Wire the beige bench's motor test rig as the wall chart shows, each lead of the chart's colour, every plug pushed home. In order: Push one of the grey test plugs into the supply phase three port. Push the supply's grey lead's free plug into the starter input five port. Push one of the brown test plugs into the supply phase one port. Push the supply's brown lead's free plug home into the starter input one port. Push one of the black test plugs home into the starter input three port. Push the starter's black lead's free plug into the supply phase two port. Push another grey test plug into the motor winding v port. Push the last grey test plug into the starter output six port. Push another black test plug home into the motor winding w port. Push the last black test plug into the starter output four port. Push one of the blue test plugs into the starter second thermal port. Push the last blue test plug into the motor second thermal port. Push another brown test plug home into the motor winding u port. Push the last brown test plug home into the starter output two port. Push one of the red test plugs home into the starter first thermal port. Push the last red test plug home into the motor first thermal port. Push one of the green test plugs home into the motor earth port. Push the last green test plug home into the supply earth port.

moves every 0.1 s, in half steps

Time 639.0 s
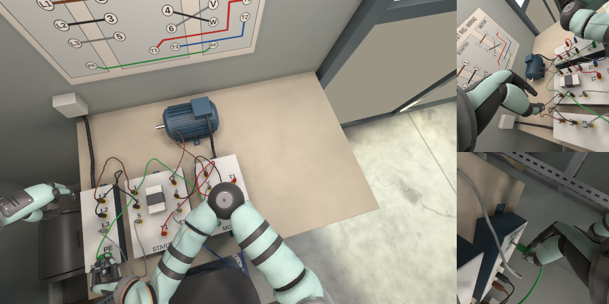C570 R423672230452539579416504446002t514529604i515548606m505538553e507639266 L422622261500600500441500419010t513477604i513445606m506463562e371616193

R502498499t501523490i503476488
Rt503523490i502474487
Rt505523490
Rt506523490
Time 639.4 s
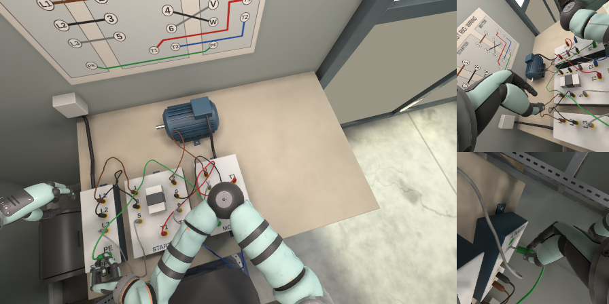C570 R423672230452539579416505446001t510529604i514547606m505538553e507639266 L421622262500600500441500419010t513477604i513445606m506463562e371616193

Ri505476487
hold
Rt505522491i504479490
R504490498t504514495i502487495m500500499
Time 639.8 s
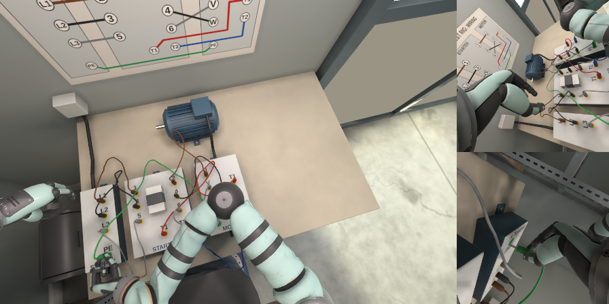C570 R423672230452539579416505446001t512529604i513547605m505538553e507639266 L422622261500600500441500419010t513477604i513445606m506463562e371616193

R504482498t504514495
hold
hold
R502496499
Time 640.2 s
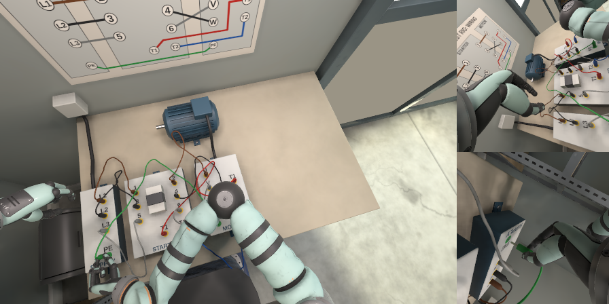C570 R423670230452539579416505446002t514529604i513548606m505538552e507638266 L422622261500600500441500419010t513477604i513445606m506463562e371616193

hold
hold
hold
R507498495499500503500
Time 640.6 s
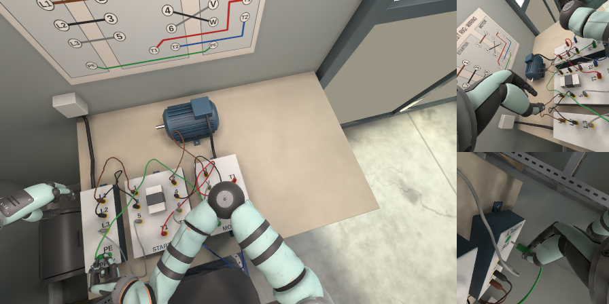C570 R423670230452539579416504446002t514529604i513548606m505538552e507638266 L422622261500600500441500419010t513477604i513445606m506463562e371616193

R510500494497500503500
R513502495496500502500
R509502496496500502500
R500500500t500513496m500500501
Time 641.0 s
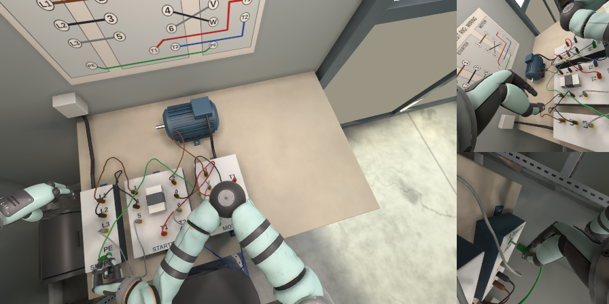C570 R425671229451540577416502446002t514529604i513548606m505538552e508640266 L422622262500600500441500419010t513477604i513445606m506463562e371616193

R496500502
R494502502
R498502501
R503502497
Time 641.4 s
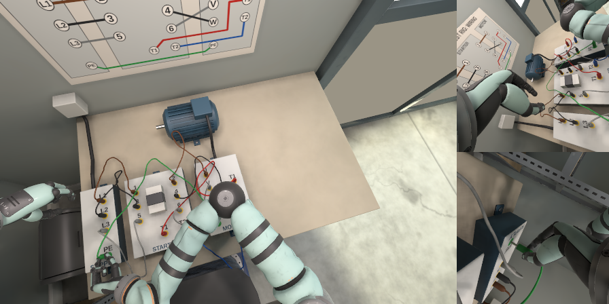C570 R423672230451540578416502446002t514528604i513548606m506538553e507640266 L421622261500600500441500419010t513477604i513445606m506463562e371616193

R503502497
Rt502515495i503485494
Rt502518493i503482492
Rt503521491i504479490
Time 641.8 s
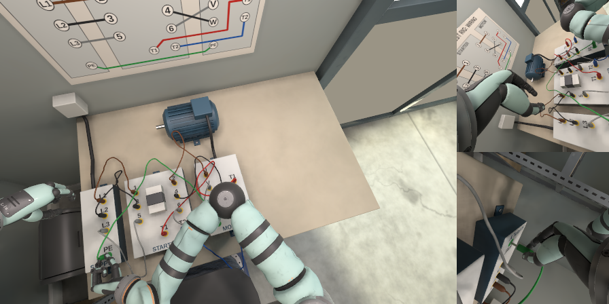C570 R423672230451540578416501446001t513529604i517548606m506538553e507640266 L422622261500600500441500419010t513477604i513445606m506463562e371616193

R502498499t503524489i503475487
Rt504525489i501473486
hold
Ri504474486
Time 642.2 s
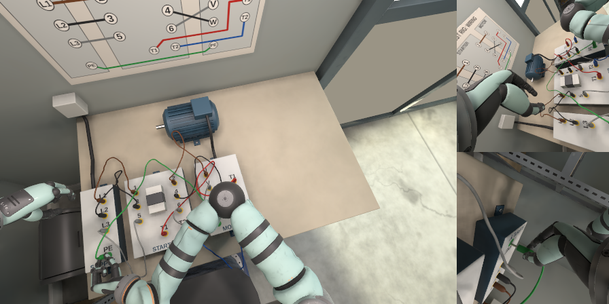C570 R423672230451540578416502446001t512529604i514548606m506538553e507640266 L422622262500600500441500419010t513477604i513445606m506463562e371616193

hold
hold
R502490499t505523489i504477488
R504484498t504516494i502484493m500500499
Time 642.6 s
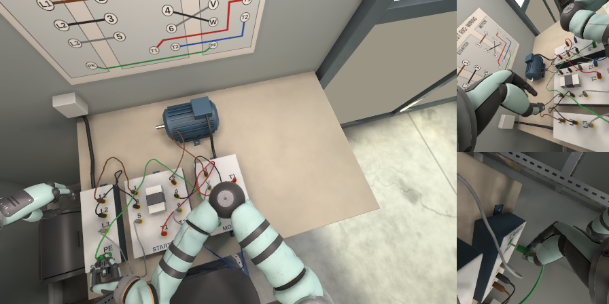C570 R423671230451540578416502446001t513529604i514548606m506538553e507640266 L421622261500600500441500419010t513477604i513445606m506463562e371616193

R504486498t504513495i502487495
hold
hold
hold
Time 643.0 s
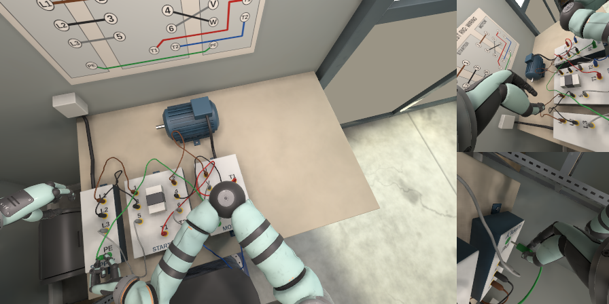C570 R423670230451540578416502446002t515529604i515548606m506538552e507639266 L422622261500600500441500419010t513477604i513445606m506463562e371616193

hold
R503498497
R507500495501500497500
R509502496502500495500
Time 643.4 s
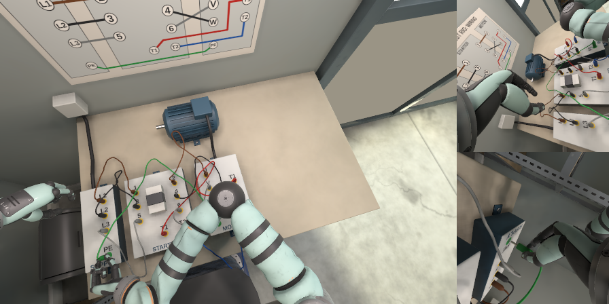C570 R424671230452541578416503446002t515529604i515548606m506538552e507639266 L422622262500600500441500419010t513477604i513445606m506463562e371616193

R504502498
R496502502
R494502502
R496502502
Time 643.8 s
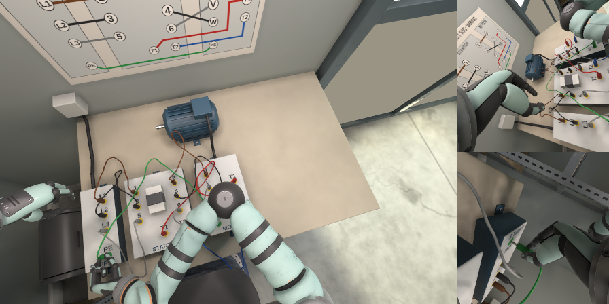C570 R423672230452541578416504446002t515529604i515548606m506538552e507639266 L421622261500600500441500419010t513477604i513445606m506463562e371616193

R502502499
R504502498
hold
hold
hold
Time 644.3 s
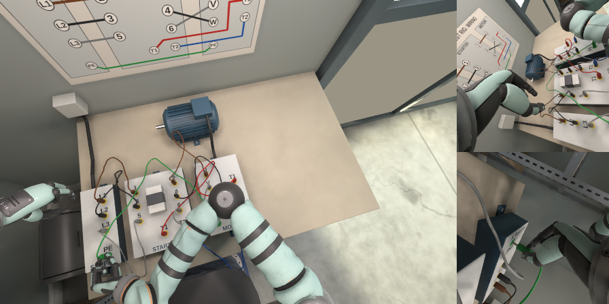C570 R423673230452541578416504446002t515529604i515548606m506538552e507640266 L422622261500600500441500419010t513477604i513445606m506463562e371616193

hold
hold
R503498497
R503500497
R504502498
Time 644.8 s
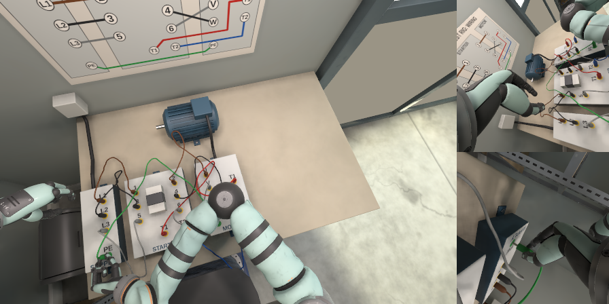C570 R423673230452541578416504446002t514529604i515548606m506538552e507640266 L422622261500600500441500419010t513477604i513445606m506463562e371616193

R504504498
R504504498t502514495i501484494m500500501
Rt502517494i502481492
Rt503520492i503479490
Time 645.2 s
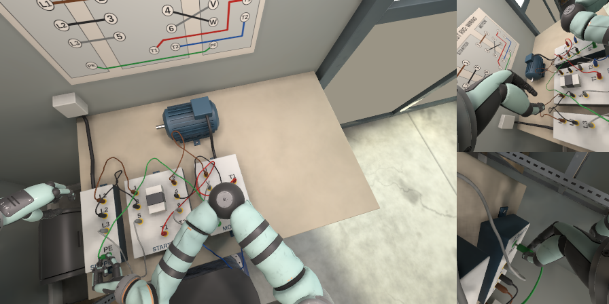C570 R423674230452541578416504446002t514529604i513548606m506538552e507641266 L422622261500600500441500419010t513477604i513445606m506463562e371616193

Rt503517494i504482492
Rt503520492i504479490
Rt504523490i505477489
Rt504526488i506475487
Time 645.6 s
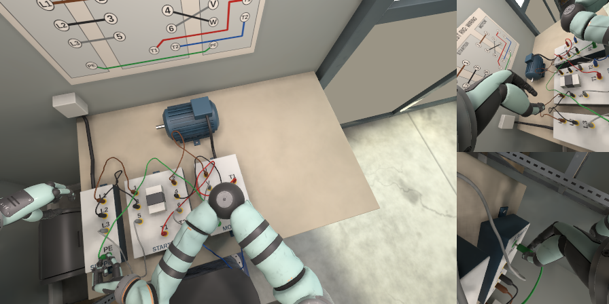C570 R423674230452541578416504446001t514529604i513547606m506538553e507641266 L422622261500600500441500419010t513477604i513445606m506463562e371616193

Rt504528487i506472485
hold
hold
R502502499
R502504499t502517493i503482492
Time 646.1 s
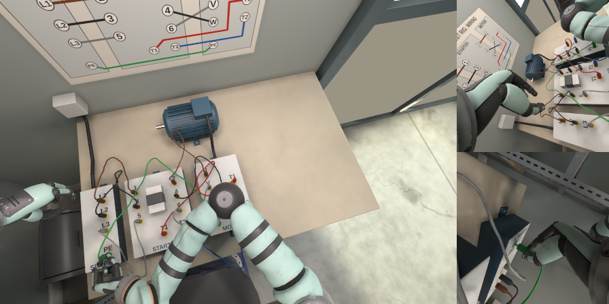C570 R423674230452541578416504446001t514529604i513548606m506538553e507641266 L422622261500600500441500419010t513477604i513445606m506463562e371616193

Rt500503499i500497499
Rt500499500i499501500
Rt500498500i498501500
Rt500498500i499501500
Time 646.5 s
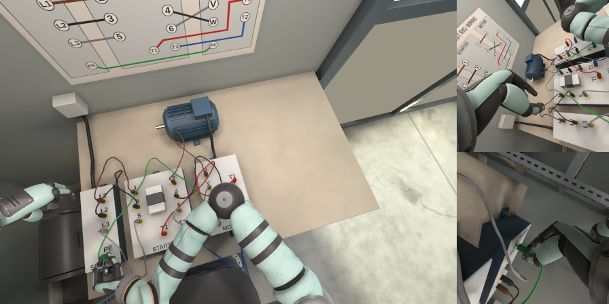C570 R423675230452541578416504446004t513527604i513550606m506538553e507641266 L422622261500600500441500419010t513477604i513445606m506463562e371616193

Rt501498500i500502500
Rt500493500i499508499m500499502
Rt500494500m500499503
Rt499497500i499505499m500499506
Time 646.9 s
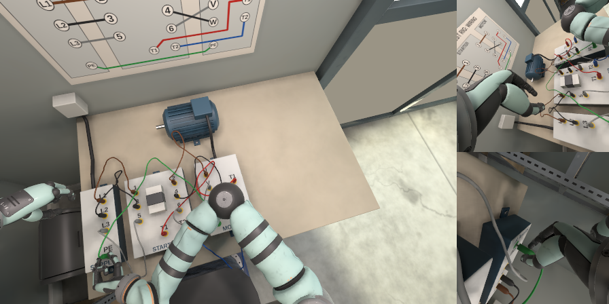C570 R423675230452541578416504446012t513522604i513555605m506537554e507641266 L422622261500600500441500419010t513477604i513445606m506463562e371616193

Ri500501500m500500504
Rm500500502
Rm500499503
R504494494m500499503
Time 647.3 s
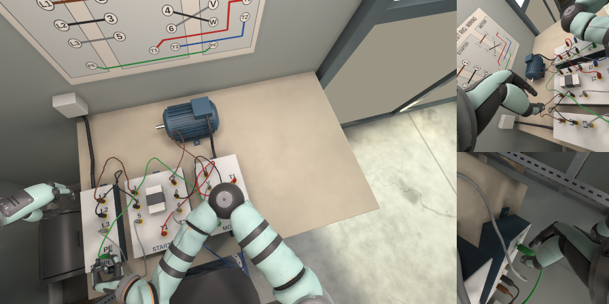C570 R423675230452541578416504446012t513522604i513557606m506536559e507641266 L422622261500600500441500419010t513477604i513445606m506463562e371616193

R511486485
R516478476492500497500m500500502
R515474479478500488500
R510472487465500478500e510468509
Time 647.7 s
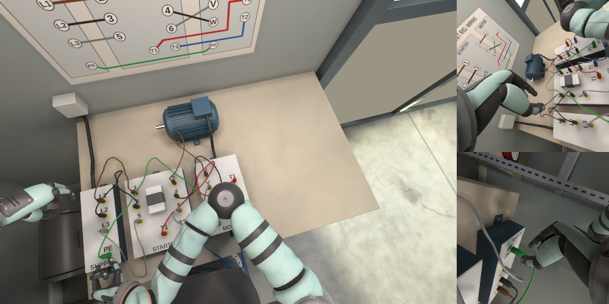C570 R426671226456553572416504446012t513522604i513557606m506536561e507640266 L422622261500600500441500419010t513477604i513445606m506463562e371616193

R506470493456500472500m500501501
R503466497452500472500
R502464499449500471500
R500466506451500470500
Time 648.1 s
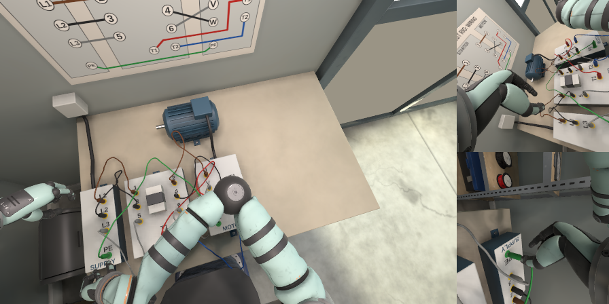C570 R426665225471583547417503445012t513522604i513557606m506536562e510632268 L422622262500600500441500419010t513477604i513445606m506463562e371616193

R500468511451500470500
R499472518451500470500
R498482527452500472500
R499492530457500474500
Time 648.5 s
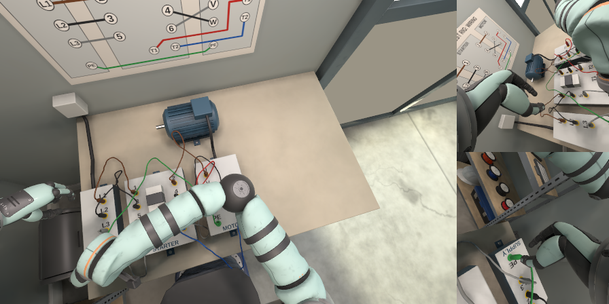C570 R426661229492599513417501444012t513522604i513557606m506536562e512631269 L422622261500600500441500419010t513477604i513445606m506463562e371616193

R500496532466500481500
R501498528478500489500
R503500514491500495500
hold
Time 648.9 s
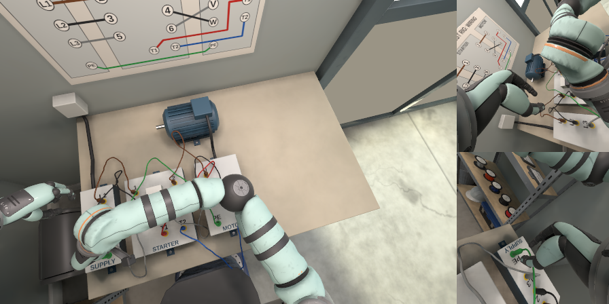C570 R426661233500600500417499444012t513522604i513557605m506536562e512634270 L422622262500600500441500419010t513477604i513445606m506463562e371616193

R503496497
hold
R502496499500500500500
hold
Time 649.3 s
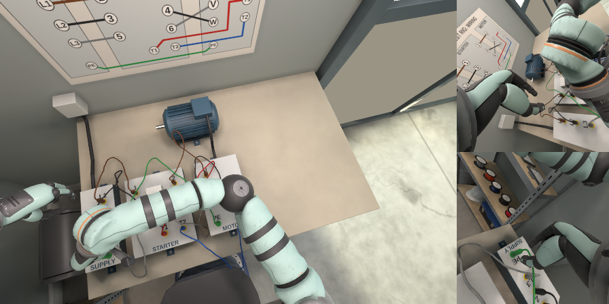C570 R426661233500600500417500444012t513522604i513557606m506536562e512634269 L422622261500600500441500419010t513477604i513445606m506463562e371616193

hold
R503498497
Rt501501500i500502500
Rt518508499i500512500m499501510
Rt537525491i501537495m497517535
